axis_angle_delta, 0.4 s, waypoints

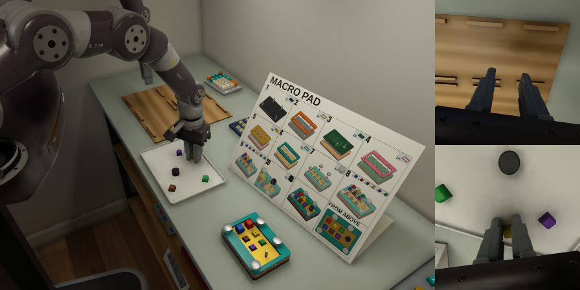R 453 89 17, -1 -1 -100, -73 69 0, 17. L 365 442 120, -1 -1 -100, -15 99 0, 36. Base. Camera 321 -674 683, 20 75 -63, 96 -27 -1

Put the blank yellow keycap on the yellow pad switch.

right position: 0.7 -2.8 4.7; rotation: 0.01 0.02 1.00 7.3; gripper: 1.3
left position: 0.0 0.0 0.0
base: 0.0 0.0 0.0
